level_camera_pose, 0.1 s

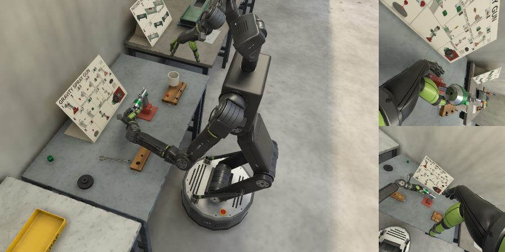R 24 744 1007, 0 100 0, -95 0 31, 96, tips 15 -12 123, 21 106 124, 4 106 125, -13 107 122, -28 104 102. L -238 1152 1061, 31 0 95, 74 -63 -24, 64, tips 9 -4 124, 23 -83 125, 6 -83 125, -10 -41 66, -22 -39 59. Base. Camera 2042, 4 77 64, 100 -6 0
R506686502500600500405500531096t500500500i500500500m500500500r500500500l500500500 L440788515531500595574437476064t500500500i500500500m500500500r500500500l500500500 B500500500

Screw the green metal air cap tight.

L436787517531500595563425480056t507492500
